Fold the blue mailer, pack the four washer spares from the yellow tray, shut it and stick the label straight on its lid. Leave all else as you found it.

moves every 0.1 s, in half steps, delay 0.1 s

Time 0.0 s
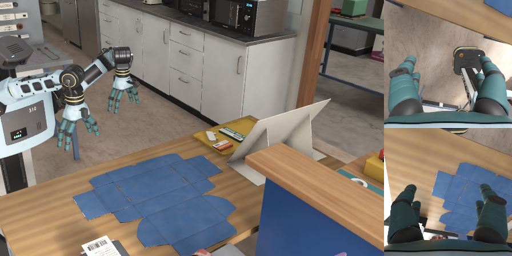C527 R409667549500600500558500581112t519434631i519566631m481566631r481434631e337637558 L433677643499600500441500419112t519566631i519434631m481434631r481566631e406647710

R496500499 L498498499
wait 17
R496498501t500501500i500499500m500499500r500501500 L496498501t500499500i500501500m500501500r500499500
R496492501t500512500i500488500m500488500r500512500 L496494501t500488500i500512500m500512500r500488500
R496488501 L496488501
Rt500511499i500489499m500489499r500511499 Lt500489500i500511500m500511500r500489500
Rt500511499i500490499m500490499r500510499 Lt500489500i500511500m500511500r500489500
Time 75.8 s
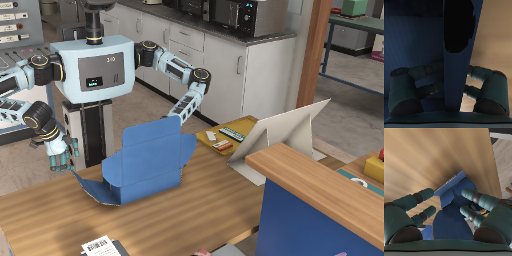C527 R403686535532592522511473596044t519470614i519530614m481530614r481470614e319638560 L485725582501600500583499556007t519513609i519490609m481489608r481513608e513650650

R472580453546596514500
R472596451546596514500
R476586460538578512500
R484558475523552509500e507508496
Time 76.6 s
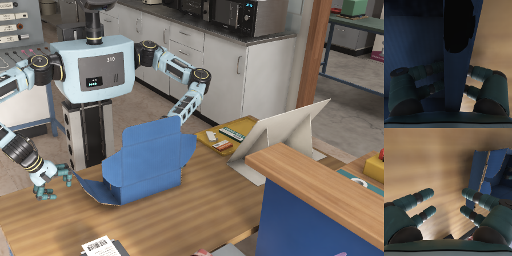C527 R397704524542587528572450548044t519470614i519530614m481530614r481470614e319642560 L485725582501600500583499556007t519513609i519490609m481489608r481513608e513650650

R503502503
R515520511
R527542518
R537558524
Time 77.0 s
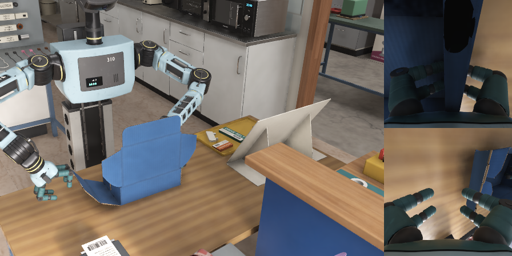C527 R398706525542587527572450548044t519470614i519530614m481530614r481470614e319642560 L485725582501600500583499556007t519513609i519490609m481489608r481513608e513650650

R541562527
R544538531
R547510532
R550484535
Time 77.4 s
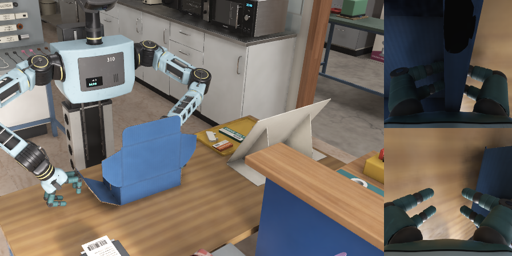C527 R404714529541587528572450548044t519470614i519530614m481530614r481470614e323645559 L485725582501600500583499556007t519513609i519490609m481489608r481513608e513650650

R552472535
R552468535
R552468535
R552468537
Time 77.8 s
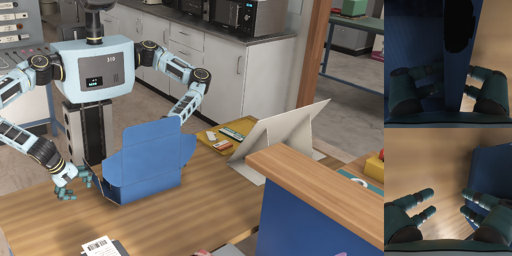C527 R412710534541587527572450548044t519470614i519530614m481530614r481470614e325646557 L485725582501600500583499556007t519513609i519490609m481489608r481513608e513650650

R552468537
R552470537
R554476538
R556482538
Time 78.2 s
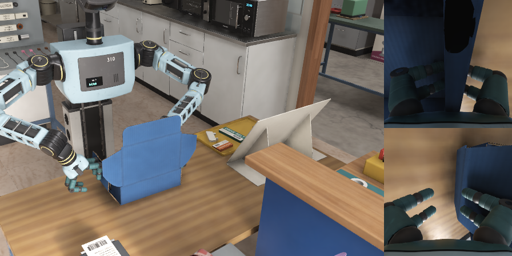C527 R420706539541587527572450548044t519470614i519530614m481530614r481470614e328646556 L485725582501600500583500556007t519513609i519490609m481489608r481513608e513650650

R556488538
R557494540m500501501
R557500540i500501500
R557510540
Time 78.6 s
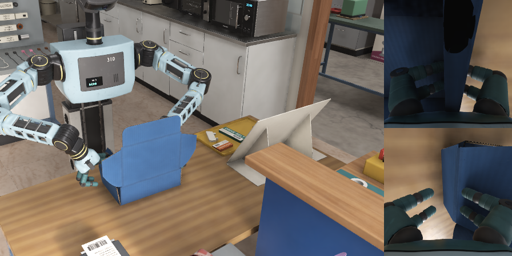C527 R429704545541587527572450548043t519470614i519530614m481530614r481470614e333647554 L485725582501600500583499556007t519513609i519490609m481489608r481513608e513650650

R552518537i500499500m500499500r500501500
R542526529498500500500t500501499i500500499m500500499r500501499
R530530522497500505500i500500499
R517532512493500512500m500502500r500501499
